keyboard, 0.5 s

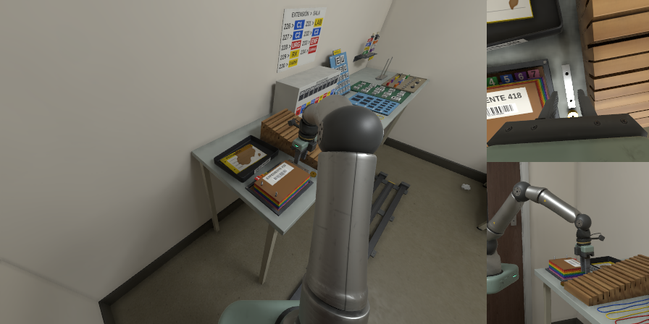R 253 533 615, 1 100 6, 77 -5 64, 38. Base. Head 0 42. Camera 588, 0 67 74, 100 0 0

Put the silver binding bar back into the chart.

> d2 f6 w2 k3 q3
